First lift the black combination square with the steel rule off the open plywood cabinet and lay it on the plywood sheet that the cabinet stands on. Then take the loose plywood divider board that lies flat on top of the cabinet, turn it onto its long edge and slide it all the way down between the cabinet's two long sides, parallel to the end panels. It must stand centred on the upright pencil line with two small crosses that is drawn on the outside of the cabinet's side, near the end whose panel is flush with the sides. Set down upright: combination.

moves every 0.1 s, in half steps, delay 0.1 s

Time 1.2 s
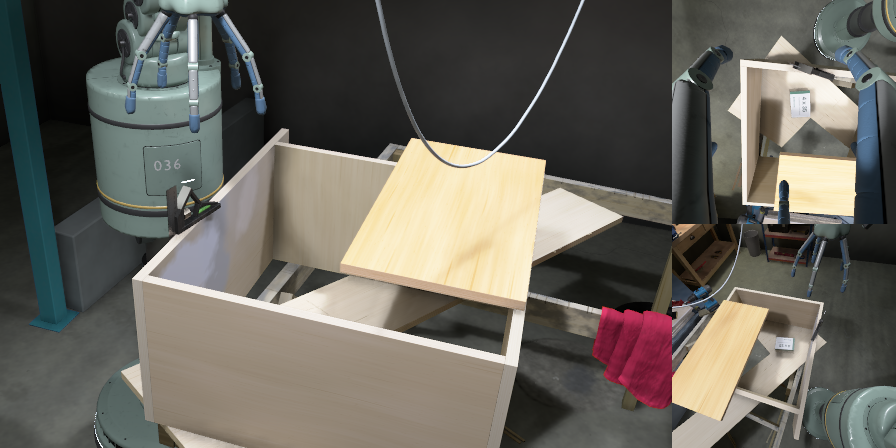C529 R454602523500600500591500542182t500400692i595469692m559581692r441581692l405469692e440529571

hold
Ri504499499l496499499
Ri515495493l485495493
Ri527491486l473491486
Ri530490483l470490483
Ri526492483l474492483
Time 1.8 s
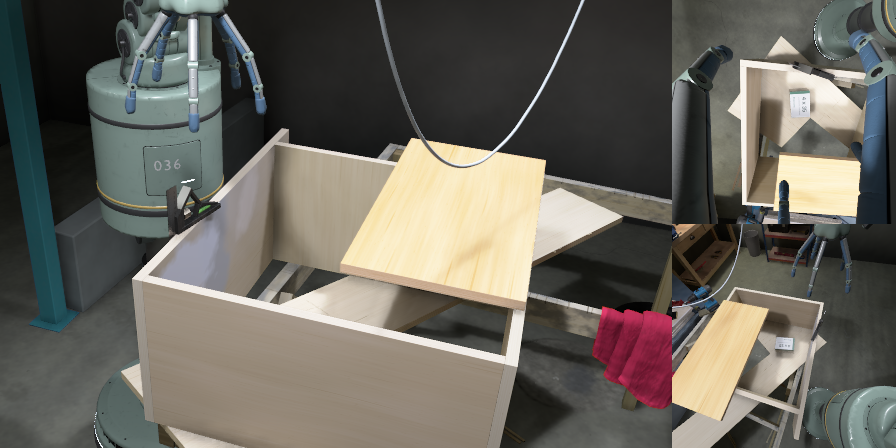C529 R454602523500600500591500542182t500400691i622460679m559581692r441581692l378460679e440529571

Ri517495487l483495487
hold
hold
hold
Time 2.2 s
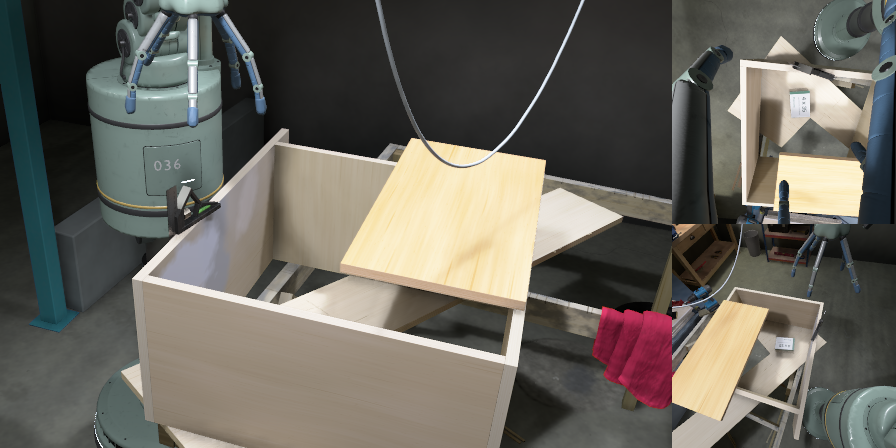C529 R454602523500600500591500542182t500400692i638455666m559581692r441581692l362455666e440529571

R498504502500504500500t500506500m497495500r503495500
R494510503502508500500t500512500m493491500r507491500
R489520507502516498500t500511500m493491500r507491500
R483528507502526498500t500509500m494491500r506491500
R479534510504532498500t500506500m494491500r506491500
